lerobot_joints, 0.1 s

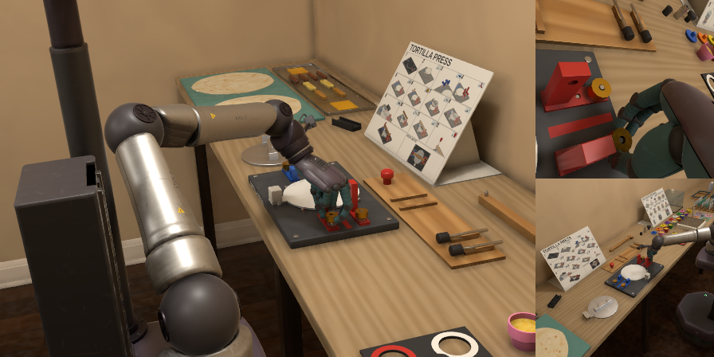R joints -99 56 -67 78 14 73 87, 398 402 52, 0 0 -100, 70 -71 0, 20, tips 14 30 124, 24 64 125, 6 65 125, -10 42 56, -22 41 51. Torso joints 580. Base. Camera -12 -822 682, 20 90 -39, 97 -25 -7
{"j1.pos": -98.9, "j2.pos": 56.3, "j3.pos": -67.3, "j4.pos": 78.0, "j5.pos": 13.7, "j6.pos": 73.0, "j7.pos": 87.1, "grip.pos": 20, "thumb_x.pos": 14.3, "thumb_y.pos": 29.7, "thumb_z.pos": 124.2, "index_x.pos": 23.8, "index_y.pos": 63.6, "index_z.pos": 124.9, "middle_x.pos": 6.1, "middle_y.pos": 64.8, "middle_z.pos": 125.0, "ring_x.pos": -10.0, "ring_y.pos": 41.8, "ring_z.pos": 56.1, "little_x.pos": -21.8, "little_y.pos": 41.4, "little_z.pos": 51.0, "t1.pos": 580.5, "forward.pos": 0.0, "left.pos": 0.0, "turn_left.pos": 0.0}

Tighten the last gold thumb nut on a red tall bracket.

{"j1.pos": -98.8, "j2.pos": 56.3, "j3.pos": -67.3, "j4.pos": 77.8, "j5.pos": 13.7, "j6.pos": 73.5, "j7.pos": 87.3, "grip.pos": 5, "thumb_x.pos": 16.3, "thumb_y.pos": 42.1, "thumb_z.pos": 120.7, "index_x.pos": 23.3, "index_y.pos": 58.6, "index_z.pos": 123.4, "middle_x.pos": 5.6, "middle_y.pos": 58.8, "middle_z.pos": 123.0, "ring_x.pos": -10.1, "ring_y.pos": 42.8, "ring_z.pos": 55.7, "little_x.pos": -21.4, "little_y.pos": 41.5, "little_z.pos": 50.9, "t1.pos": 580.6, "forward.pos": 0.0, "left.pos": 0.0, "turn_left.pos": 0.0}
